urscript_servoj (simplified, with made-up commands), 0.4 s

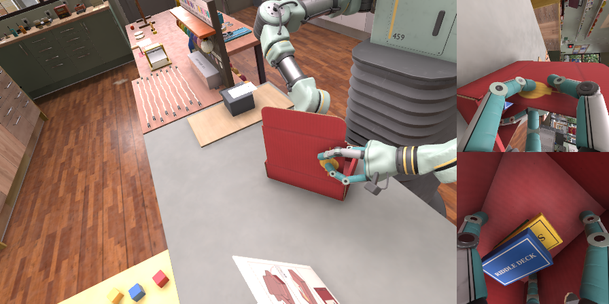R joints 98 8 -123 94 -103 68 31, 470 -6 12, 1 0 -100, -84 -54 -1, 142, tips 0 -85 144, 76 43 144, -76 44 143. L joints 87 57 -114 118 -41 -6 -36, 512 103 143, 48 -81 -34, 50 -6 86, 20, tips 0 36 146, 11 3 140, -7 -3 139. Torso joints 388. Base. Camera 854 413 650, -22 -70 -68, -85 48 -23
right: servoj([1.7025, 0.1329, -2.1446, 1.6386, -1.7946, 1.1795, 0.5490])
right: rq_move(0)
right: set_thumb([0.000, -0.085, 0.144])
right: set_index([0.076, 0.043, 0.144])
right: set_middle([-0.076, 0.044, 0.143])
left: servoj([1.5135, 0.9974, -1.9845, 2.0589, -0.7123, -0.1000, -0.6266])
left: rq_move(219)
left: set_thumb([0.000, 0.036, 0.146])
left: set_index([0.011, 0.003, 0.140])
left: set_middle([-0.007, -0.003, 0.139])
set_torso([0.388])
set_base([0.000, 0.000, 0.0000])

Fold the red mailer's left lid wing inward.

right: servoj([1.6800, 0.1236, -2.1557, 1.6175, -1.7941, 1.1749, 0.5307])
right: set_thumb([0.000, -0.088, 0.143])
right: set_index([0.070, 0.040, 0.147])
right: set_middle([-0.071, 0.046, 0.145])
left: servoj([1.5131, 0.9865, -1.9735, 2.0411, -0.7133, -0.0893, -0.6247])
left: rq_move(208)
left: set_thumb([0.000, 0.030, 0.145])
left: set_index([-0.015, 0.008, 0.122])
left: set_middle([0.014, 0.008, 0.123])
set_base([0.000, 0.000, -0.0001])
